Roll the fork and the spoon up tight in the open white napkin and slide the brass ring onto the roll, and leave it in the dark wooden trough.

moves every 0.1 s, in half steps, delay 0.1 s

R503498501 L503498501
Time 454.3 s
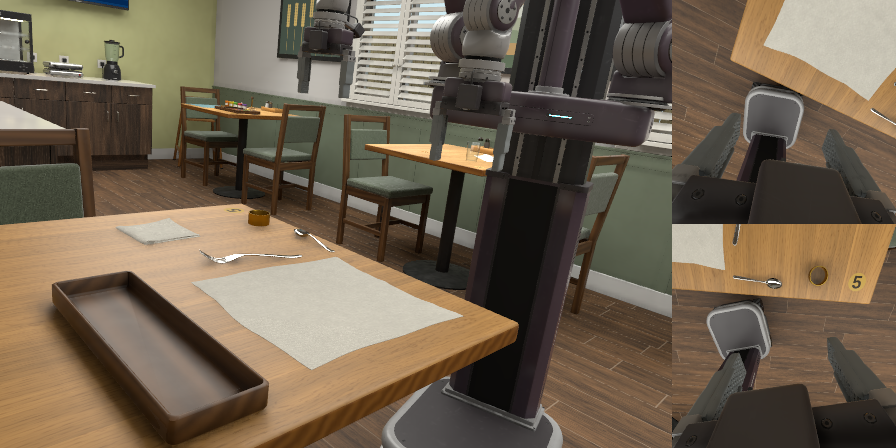C515 R493507537499600500415499553094e537397551 L555526463499600500415500553094e596416484

B504500497
B514501488
B528501477
B540501467
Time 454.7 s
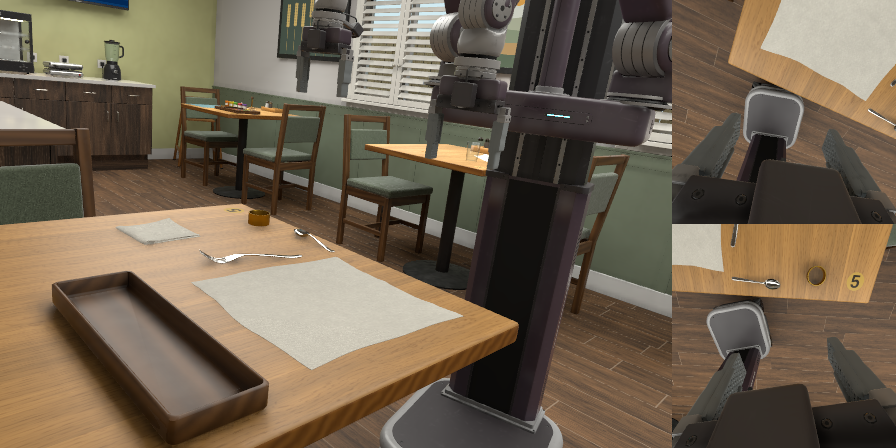C515 R492507537499600499416500554094e535397550 L553525462499600499416500554094e594416482

B549501459
B555501454
B557501453
B554501455
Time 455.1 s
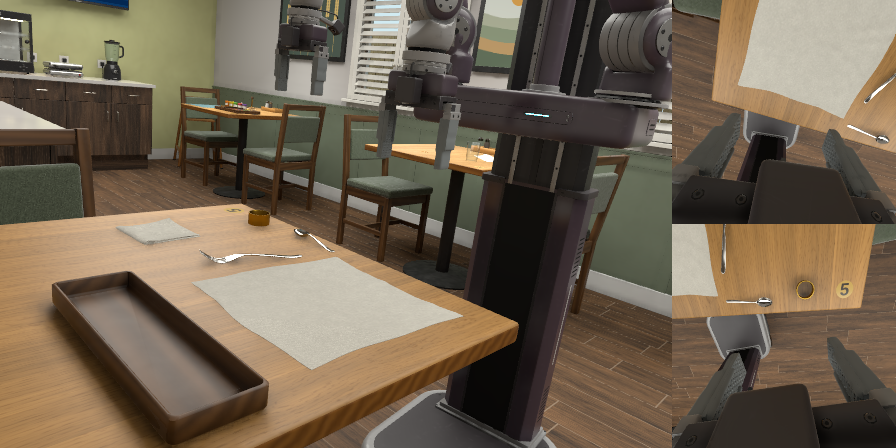C515 R478507533499600500424499566094e525397542 L528526450499600500424500565094e575417467

B548501459
B540501466
B529501476
B515500487
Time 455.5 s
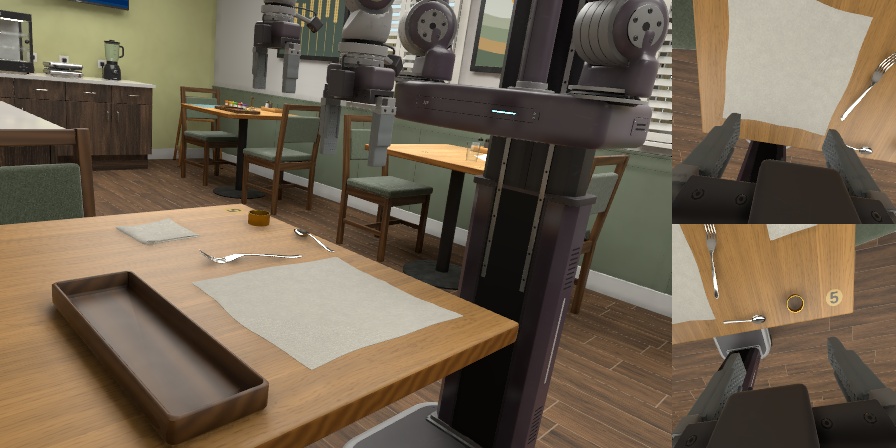C515 R466507532500600500433500574094e513397535 L506526444499600500433500574094e554416455

hold
hold
hold
hold
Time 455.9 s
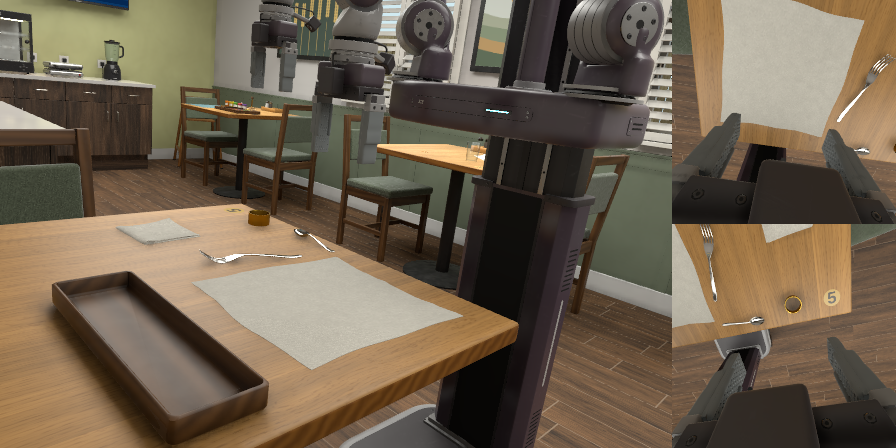C515 R466507533499600500434500575094e512397534 L504526445499600500434500575094e550416453

hold
hold
hold
hold
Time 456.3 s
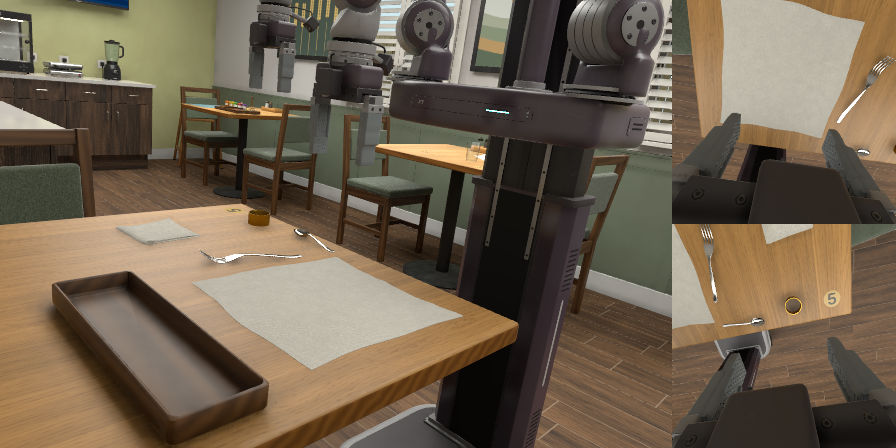C515 R465507532500600500434500575094e511397534 L504526444499600500434500575094e549417453

R505508482500502500488 L521500488500514500485
R503520459500506500465 L542502472500532500460
R504536430500510500500 L568506452500556500467
R505548408500512500483 L592506437500574500475
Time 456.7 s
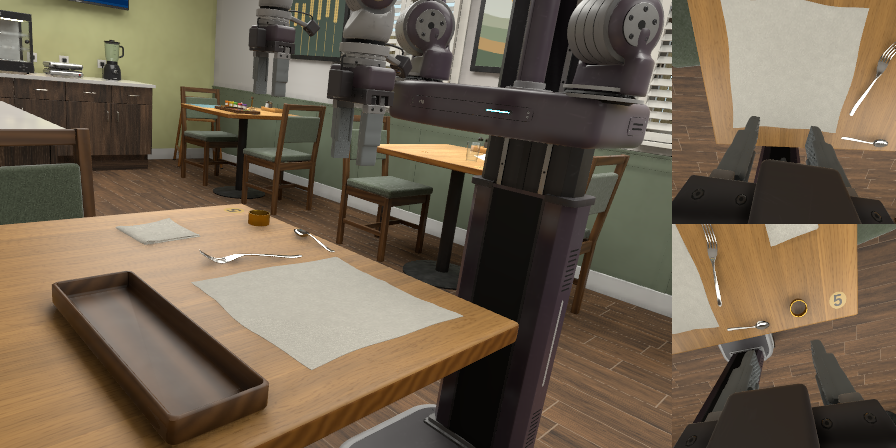C515 R465510528500600500435500576059e509398532 L508526441499600500443500582054e551415451

R506554396501514502500 L604506429500582500500
R507556394499516503500 L606508428500586500497
R507556394498516501500 L607508430499586498500
R505556395498514501500 L607508430499586498500
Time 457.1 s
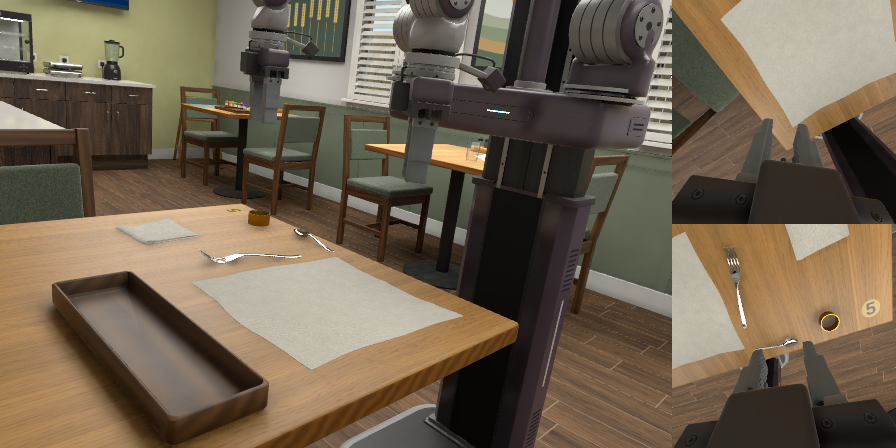C515 R466523503500600501445499584042e501405519 L532529424499600500509500600026e562411442

R504556397496514502500 L605508431499584498500
R506554401496514502497 L599506433499580498500
R505542423498510501500 L578504449497562499500
R504526450498506501500 L551502468497542499500
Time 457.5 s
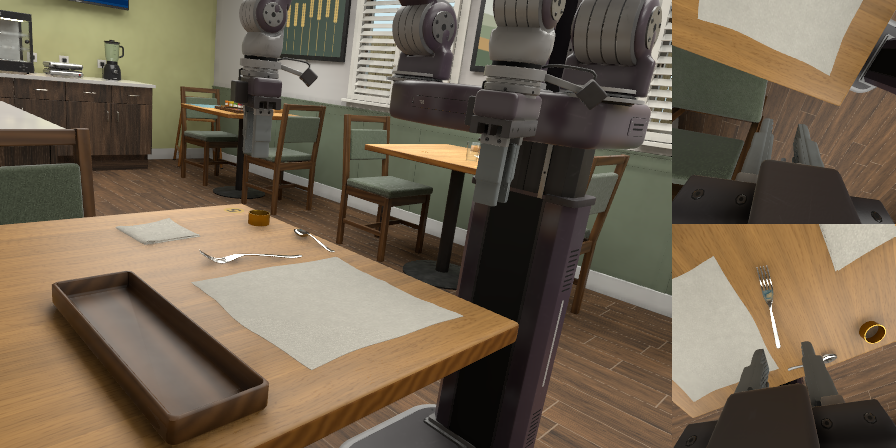C515 R467536481500600501454499589039e496417503 L554530409499600501565500576026e573410431

R500512476496504500500 L527500486499522498500
R499502494
hold
L500498500
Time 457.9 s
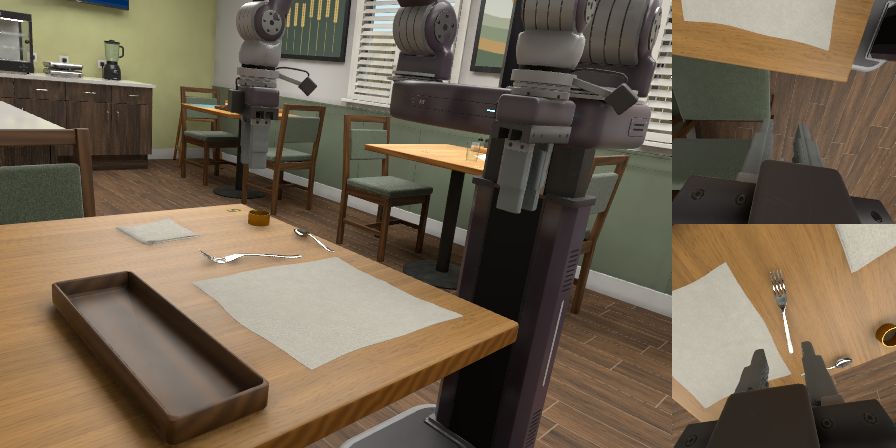C515 R467538476500600500456500590039e495421498 L559531406500600500575500566026e577410428

hold
hold
hold
hold
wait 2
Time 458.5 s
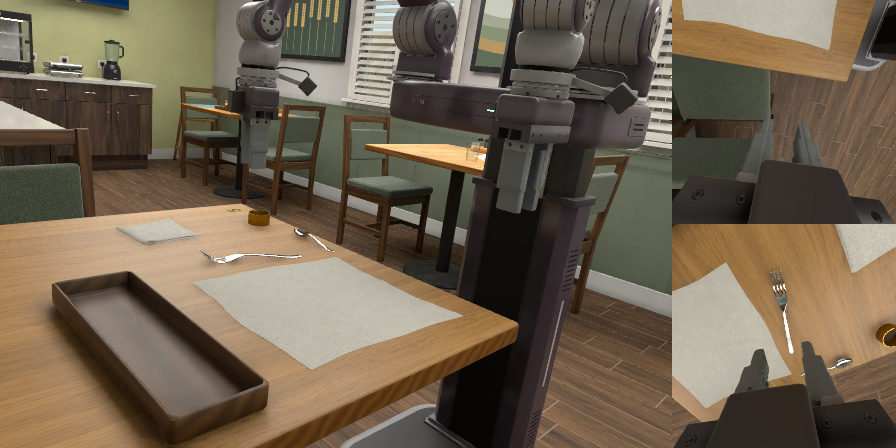C515 R467538476500600500456500590039e495420498 L559531406500600500575500566026e577410428

R503496503
L502498504
R501498502
L503498501
hold
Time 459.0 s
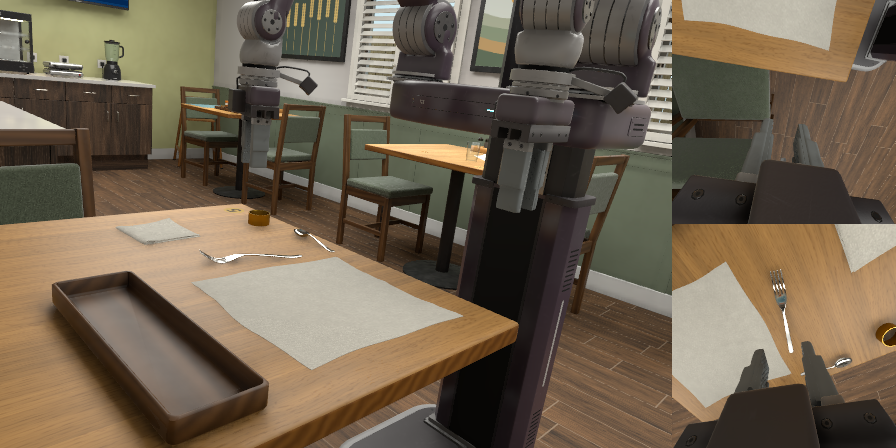C515 R467538476500600500456500590039e495420498 L559531406500600500575500566026e577410428

hold
R503506501e499508498 L501506502e498508501
R503518501e499520498 L501518502e498520501
R501532502e499534498 L501532502e497532499
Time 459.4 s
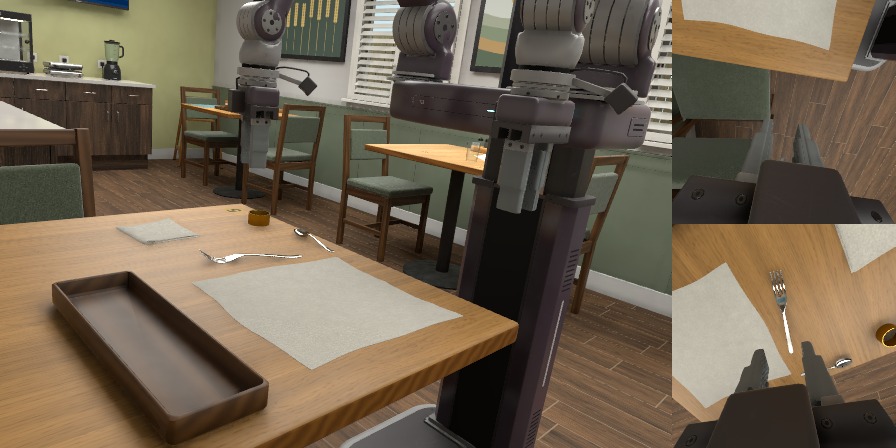C515 R467538476500600500456500590039e495421498 L559531406500600500575500566026e577411428

R501544502e497544497 L501544502e496542495
R501546502e496546495 L501546502e496546495
R500540500e499542498 L502540499e499540498
R501536502e502540499 L503536501e500538500
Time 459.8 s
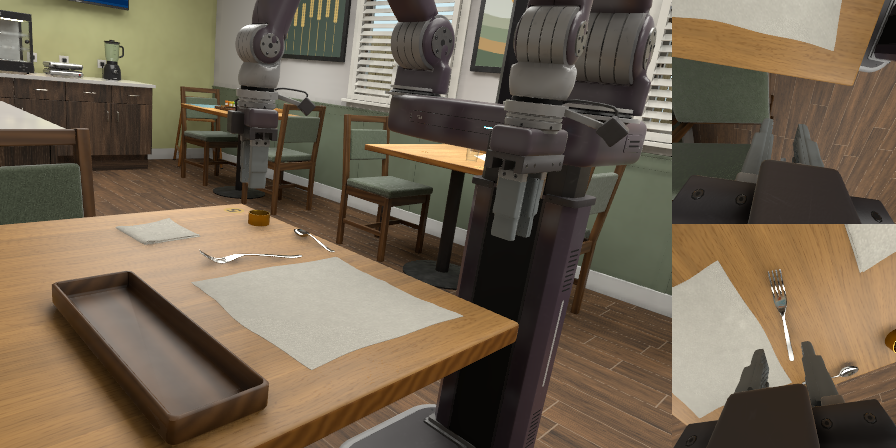C515 R467548476500600500456500590039e494430497 L559541406500600500575500566026e576419427

R503536501e502540499 L502536504e500538500
R501536502e499538498 L501536502e498538501
R501536502e499538498 L500536500e500538500
R501534502e502538499 L500536500e500538500
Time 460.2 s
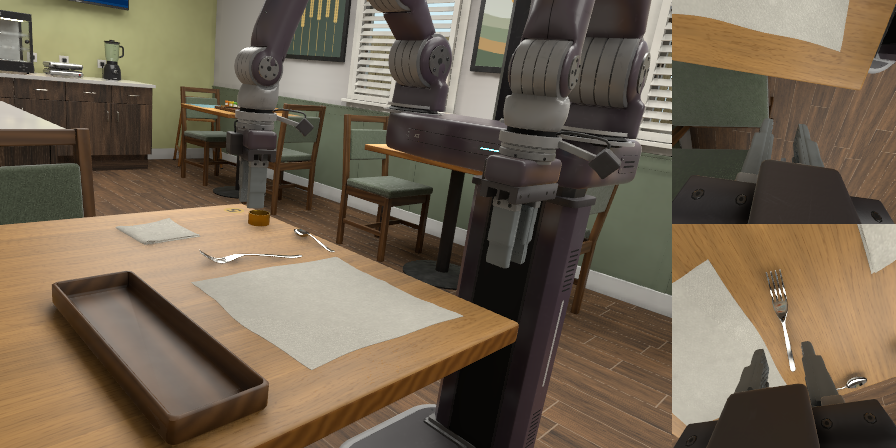C515 R467557476500600500456500590039e494438497 L559549406500600500575500566026e576428427

R501536502e502540499 L503538501e500540500
R501538502e499540498 L503538501e500540500
R503536501e499540498 L501536502e500538500
R502528499e504534500 L501528502e502532504
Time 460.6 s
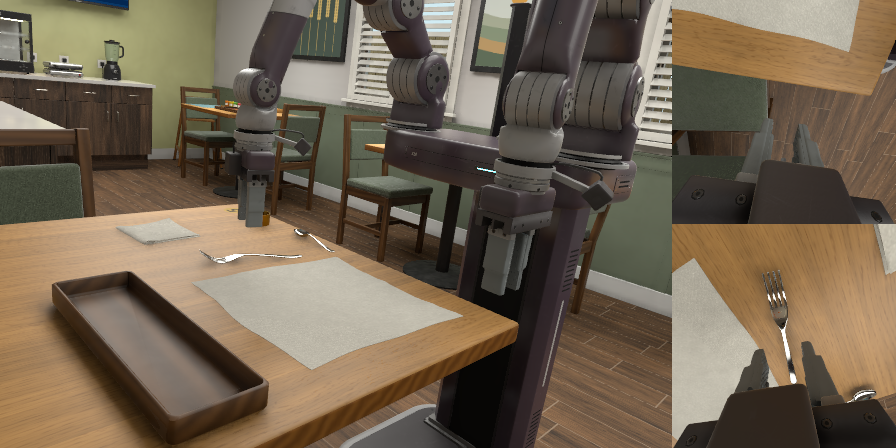C515 R467564477500600500456500590039e494447498 L559557406500600500575500566026e576437427

R500516500e505524502 L501516502e505522506
R501504502
hold
hold
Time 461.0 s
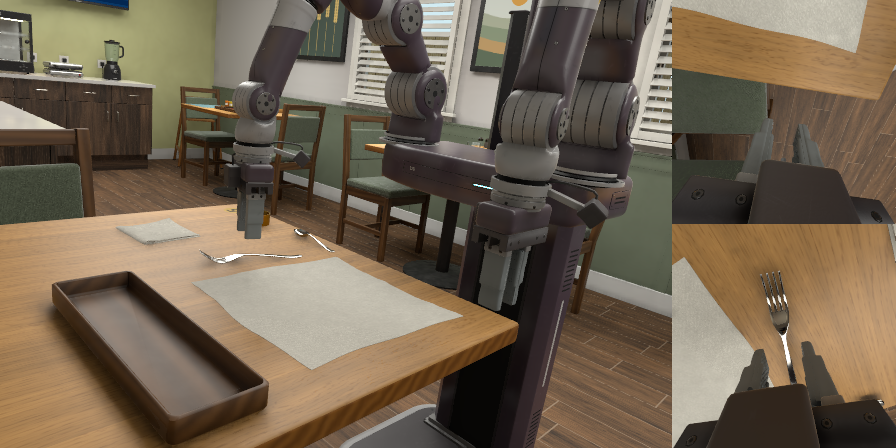C515 R467570476500600500456500590039e495452498 L559562406500600500575500566026e577442428

hold
hold
R501502502500500500497
R501506502
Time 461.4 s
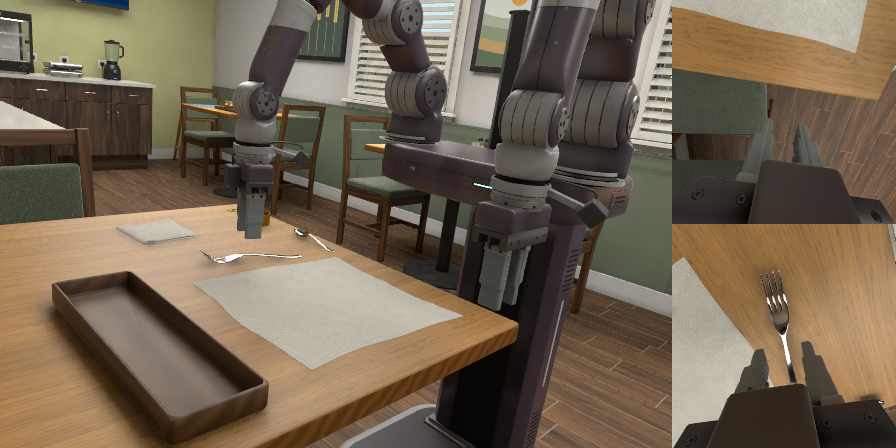C515 R467570476500600500456500590039e495452498 L559562406500600500575500566026e577442428

R500508500500500500496
R500508500
R501510502
R501510502501500502500
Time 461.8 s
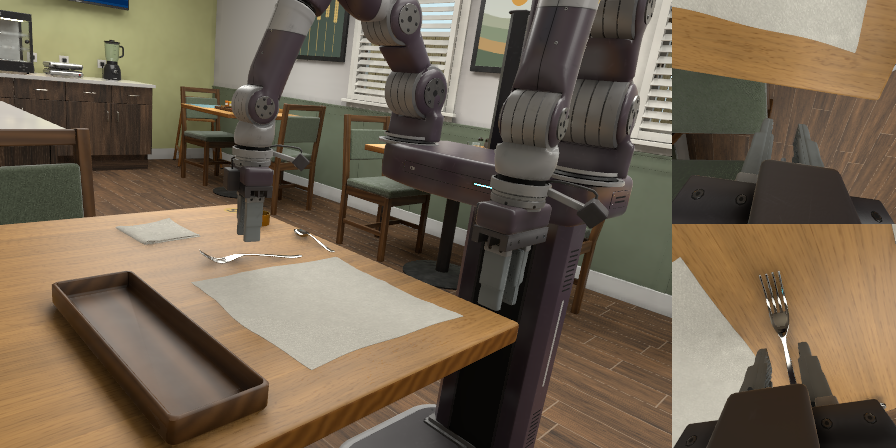C515 R467572476500600500456500590032e494453497 L559562406500600500575500566026e577442428

R500510500501500502497
R500510500
R500510500
R498508501
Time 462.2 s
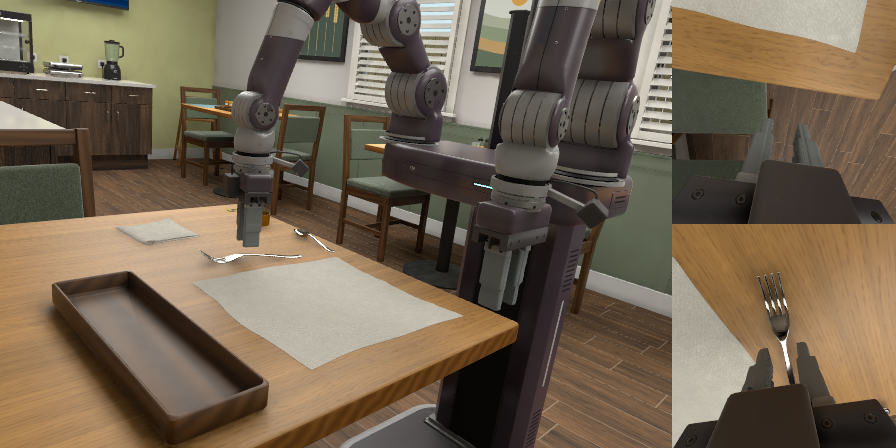C515 R467574476500600500456499590029e493455496 L559562406500600500575500566026e577442428

R498508501
R501510502
R501510502
R500510500
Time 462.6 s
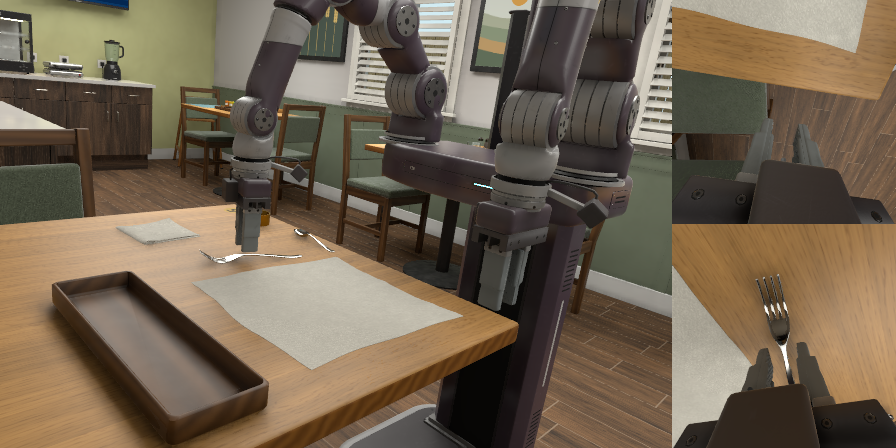C515 R467577476500600500456500590029e492457496 L559562406500600500575500566026e577442428

R500510500
R501510502
R501510502
R501508502
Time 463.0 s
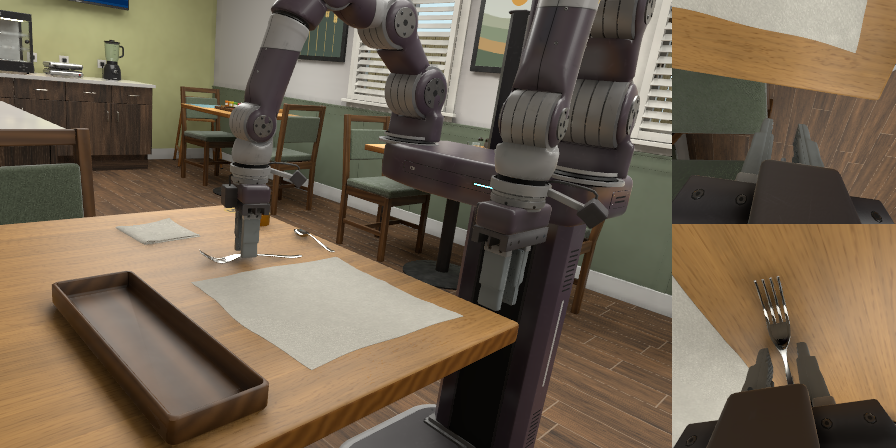C515 R466579476499600500456500590029e491459495 L559562406500600500575500566026e577442428

R501508502
R501510502
R502510499
R503510501
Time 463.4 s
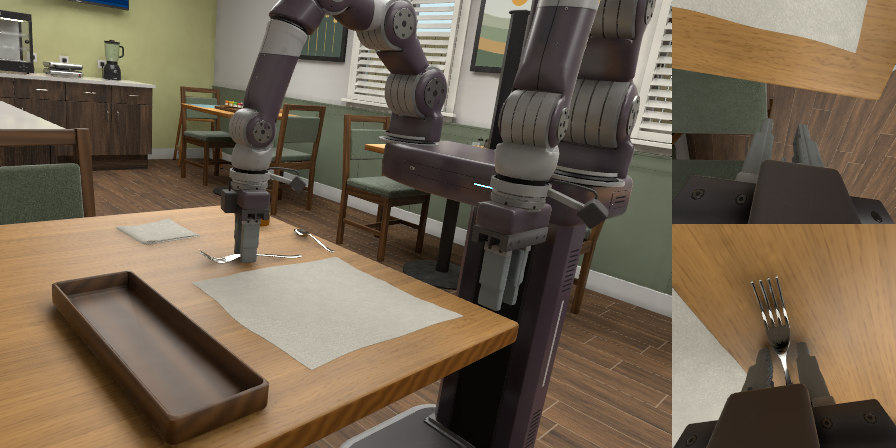C515 R466582476499600500456500590029e490461495 L559562406500600500575500566026e577442428

R501498502
hold
hold
hold
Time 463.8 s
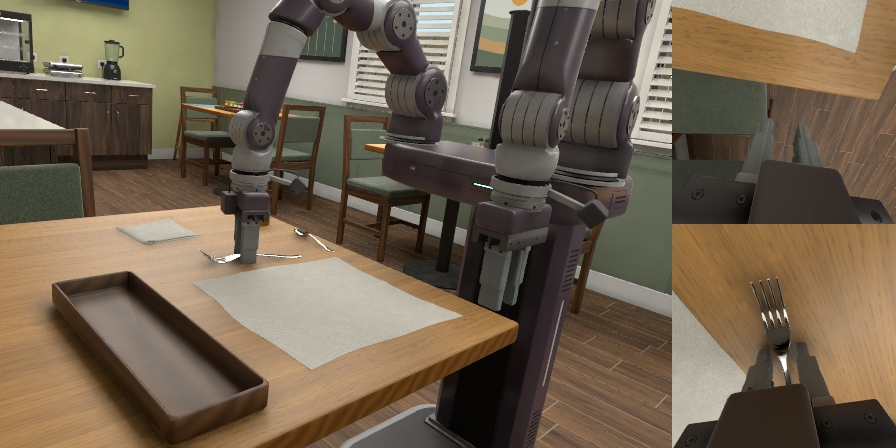C515 R466582476499600500456500590029e490462494 L559562406500600500575500566026e576442428

hold
hold
R508496503
R513492505
R516492506
